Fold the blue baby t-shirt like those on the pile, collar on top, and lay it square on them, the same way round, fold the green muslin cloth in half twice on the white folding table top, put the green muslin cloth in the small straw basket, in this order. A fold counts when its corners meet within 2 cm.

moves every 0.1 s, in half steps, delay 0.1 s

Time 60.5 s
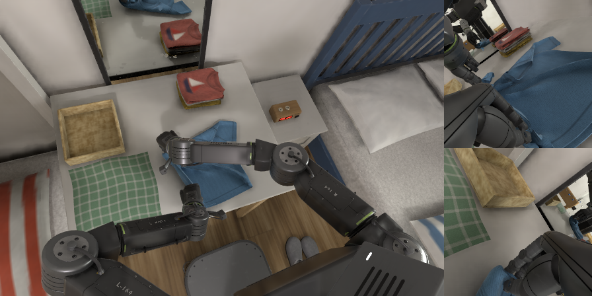C565 R482725344511599507433502574001t513527605i522540605m505542606r491536547l482535543e567663311 L510726303515598509526504403000t512471605i514459605m505462553r492464547l482465543e447651250

R488514492504496491500 L493504497501500496500
R495508495503498495500 L498502498502500498500
hold
Rm499488493
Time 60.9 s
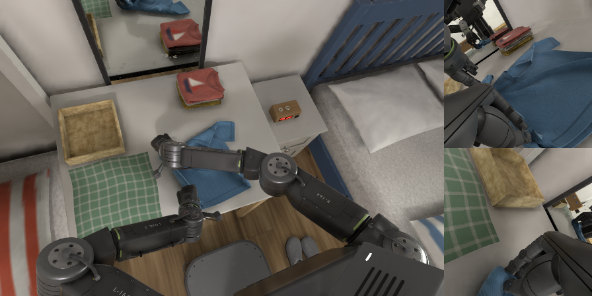C565 R479728343517598510431505572001t513527605i522540605m505542606r491536547l482535543e560664304 L509727303518598509526504404000t512471605i514459605m505462553r492464547l482465543e446651247

hold
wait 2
Ri494489495
Rt501518493i496496498m500495496r500500501l500500501
Rt500500498i500510501m501512500r500499505l500499503
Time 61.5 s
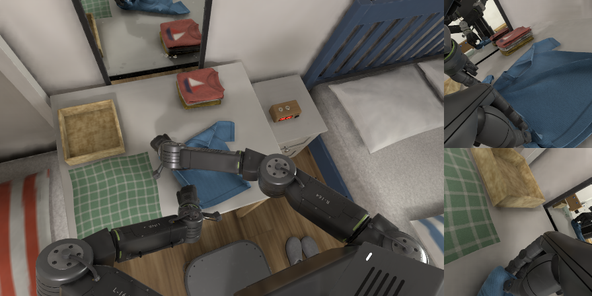C565 R479728343517598510431504572002t513527605i522541605m504542606r491536547l482535543e559664304 L509727303518598510526505404000t512471605i514459605m505462553r492464547l482465543e445651247

Rt500486499i501522501m501520500l501498506
Rt500482500i501523500m501525500r500498507l500499504
Rt500483501i499519499r500499504l500500502
Rt500492500m500509500r500499503l500500501
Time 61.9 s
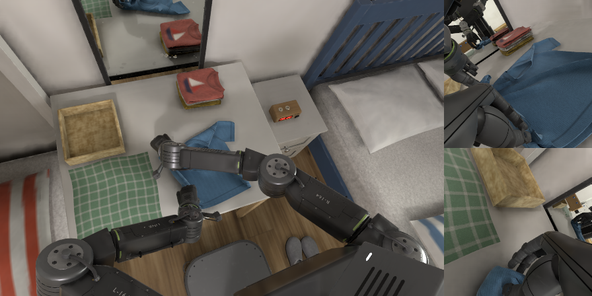C565 R479728343517598510431504572028t513518604i521559606m505559605r492534552l482533548e559664304 L509727303518598510526505404000t512471605i514459605m505462553r492464547l482465543e445651247

Rt500498500m500502500l501499502
Ri500501500r500500501
Rl500500501
hold
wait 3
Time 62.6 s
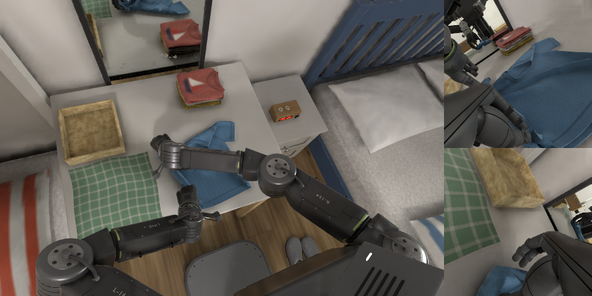C565 R479728343517598510431504572045t513511604i520568605m505568605r492534555l482533550e559664304 L509727303518598510526505404000t512471605i514459605m505462553r492464547l482465543e445651247

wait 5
R504490499498500502500
R506480499499502506500
R508466500498504511500
R510454498495506515500
R520440499494508518500
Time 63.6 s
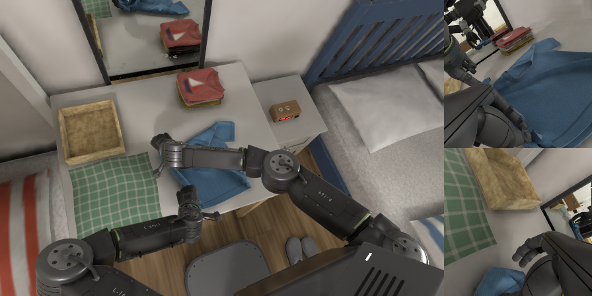C565 R479725343513599510431502573045t513511605i520568605m505568605r492534555l482533550e562663307 L509727303518598510526505404000t512471605i514459605m505462553r492464547l482465543e445651247

R531432499492508518500
R547434498491508516500
R560444495491506512500
R570456494492506508500
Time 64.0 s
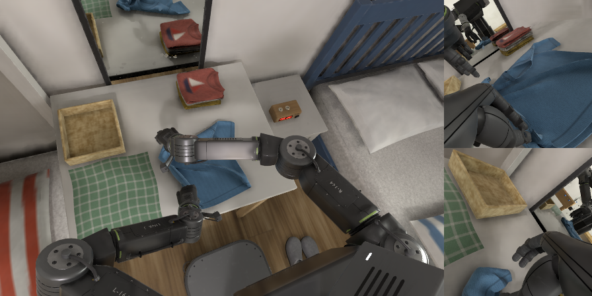C565 R484714343503600505435498576044t513511605i520568605m505568605r492534555l482533550e571659316 L509727303518598510526505404000t512471605i514459605m505462553r492464547l482465543e445652247

R577466495491504506500
R581476496e582498535
R584486498
R586494499
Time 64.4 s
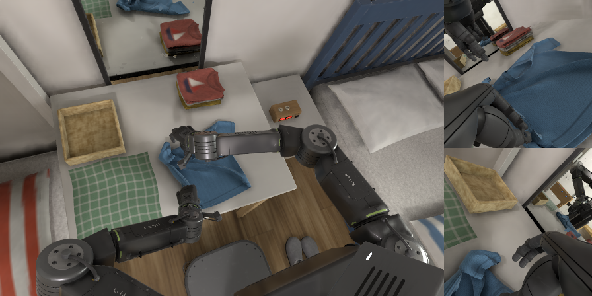C565 R496709342500600501437499577044t513511605i520568605m505568605r492534555l482533550e585656324 L509727303518598510526505404000t512471605i514459605m505462553r492464547l482465543e445652247

R584498501
R579500503498500498500
R568498503
R554498502
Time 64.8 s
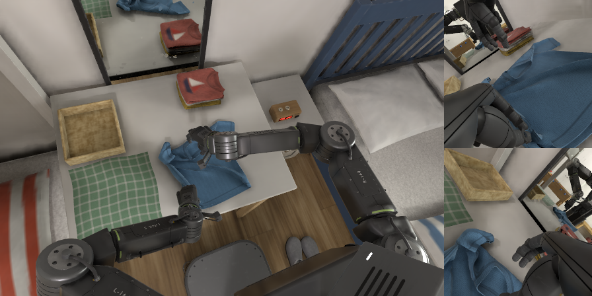C565 R509709342499600501437499577044t513511605i520568605m505568605r492534555l482533550e599656328 L509727303518598510526505404000t512471605i514459605m505462553r492464547l482465543e445652247

R539500501
R525500501
hold
hold
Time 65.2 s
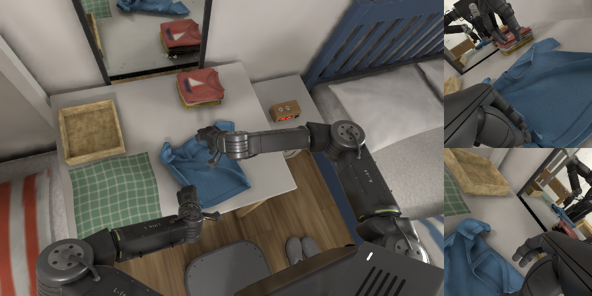C565 R516709343500600500437500577044t513511605i520568605m505568605r492534555l482533550e606656329 L509727303518598510526505404000t512471605i514459605m505462553r492464547l482465543e445652247

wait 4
R500500498
hold
hold
hold
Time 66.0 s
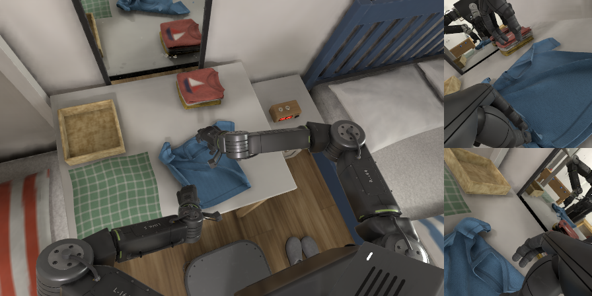C565 R515709343500600500437500577044t513511605i520568605m505568605r492534555l482533550e606656329 L509727303518598510526505404000t512471605i514459605m505462553r492464547l482465543e445652247

hold
Rt511506501i500507500m500502501r500500501
Rt533522495i501521497m500513501r500499511l501500504
Rt544542482i502540487m499540496r497519539l498504522
Rt534556468i502540481m499548488r494562541l490532537
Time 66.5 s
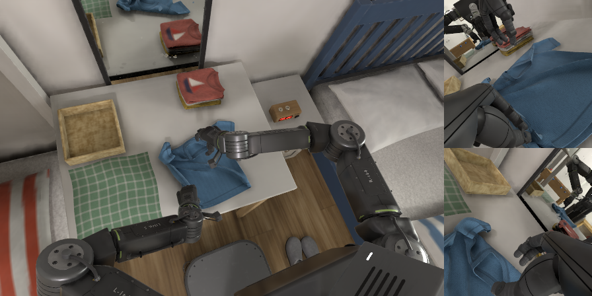C565 R515709343500600500437500577044t534522604i521581604m505576607r492532562l482532552e606656329 L509727303518598510526505404000t512471605i514459605m505462553r492464547l482465543e445652247

Rt504558461i501530480m498544480r494587513l486563524
Rt487541471r496571489l487565501
Rt490519486i500507493l489541485
Rt493506496m500504496r500509492
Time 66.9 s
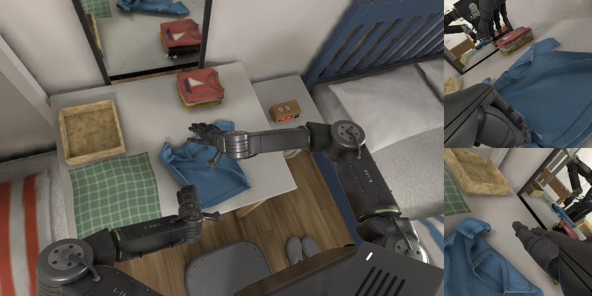C565 R515709343500600500437500577025t551584564i522618584m504626589r485617587l469594580e606656329 L509727303518598510526505404000t512471605i514459605m505462553r492464547l482465543e445652247

Rt497501500r500503497l498505495
R505500495t497501500
R508502492500498500500
R513506485500494500500
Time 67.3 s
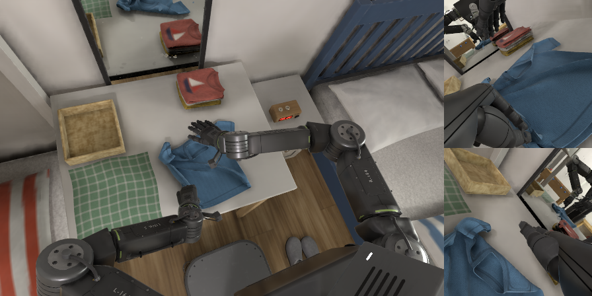C565 R515709343500600500437500577025t547587563i522620582m504628586r485622582l466603572e606656329 L509727303518598510526505404000t512471605i514459605m505462553r492464547l482465543e445652247

R516508480498490502500
R521512473498488502500
R525516468498486502500
R527520465498486502500
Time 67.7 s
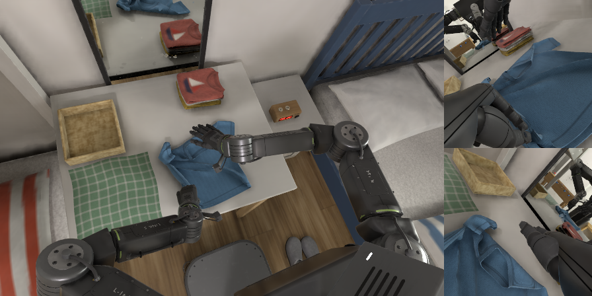C565 R518711339499600500432500574025t547587562i522620582m504628586r485622582l466603572e609657329 L509727303518598510526505404000t512471605i514459605m505462553r492464547l482465543e445652247

R529522465498484502500
R527524467498484502500
R525526468497484503500
R525528468497484503500
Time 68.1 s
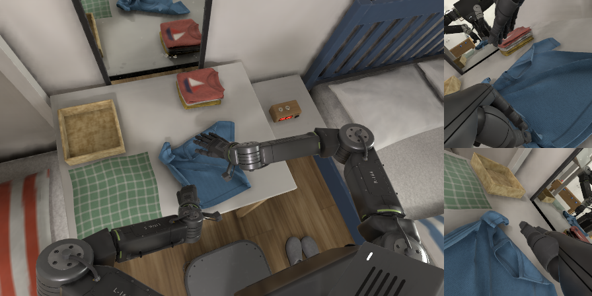C565 R522714334498600499426499567025t547587562i522620582m504628586r485622582l466603572e615659328 L509727303518598510526505404000t512471605i514459605m505462553r492464547l482465543e445652247

R526532470497482503500
R524534472497482503500
R523534474497482503500
R521536477497484503500
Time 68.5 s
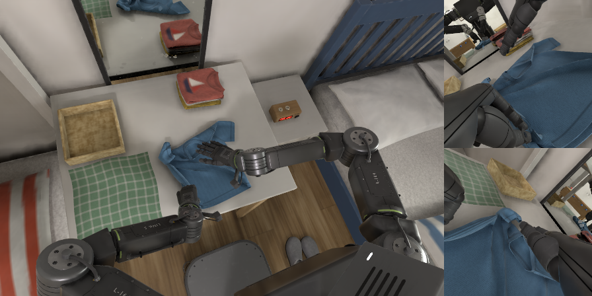C565 R526719330496600497420499560025t547587562i522620582m504628586r485622582l466603572e620661327 L509727303518598510526505404000t512471605i514459605m505462553r492464547l482465543e445652247

R520538479497484505500
R518540481495482505500
R517542484495482505500
R515544486495482503500
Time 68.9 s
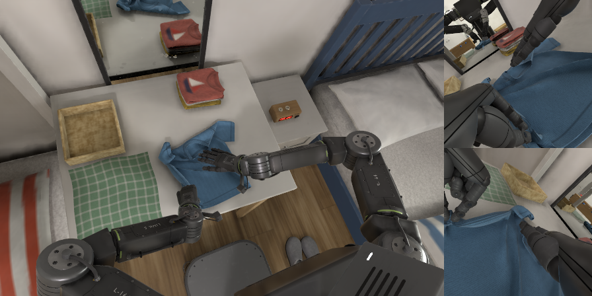C565 R529726326494600494414498551025t547587562i522620582m504628586r485622582l466603572e624664326 L509727303518598510526505404000t512471605i514459605m505462553r492464547l482465543e445652247

R514544489495484503500
R510544491497486503500
R505542497497490503500
R496534509498494502500
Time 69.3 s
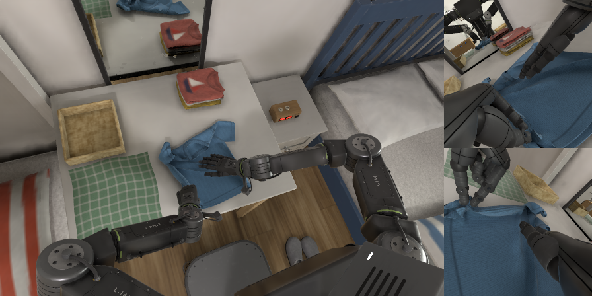C565 R531734324493599491410498543025t547587562i522620582m504628586r485622582l466603572e627666325 L509727303518598510526505404000t512471605i514459605m505462553r492464547l482465543e445652247

R487524523
R481512533
R476504538
R476498538
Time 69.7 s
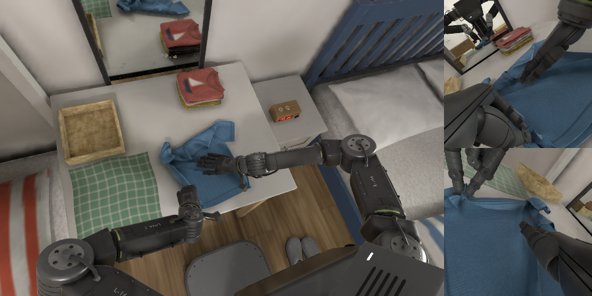C565 R529738328493599490409498541025t547587562i522620582m504628586r485622582l466603572e624668325 L509727303518598510526505404000t512471605i514459605m505462553r492464547l482465543e445652247

R474496539
R474494539
R473494537
R473490535500504500500
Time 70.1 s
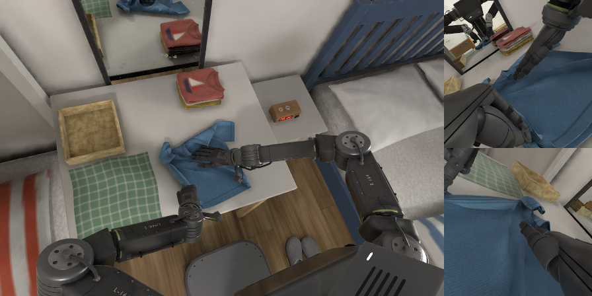C565 R524738335493599490409498541025t547587562i522620582m504628586r485622582l466603572e619666326 L509727303518598510526505404000t512471605i514459605m505462553r492464547l482465543e445652247

R470484531502508500500
R467480528502514500500
R467476526503516497500
R466478524503518497500
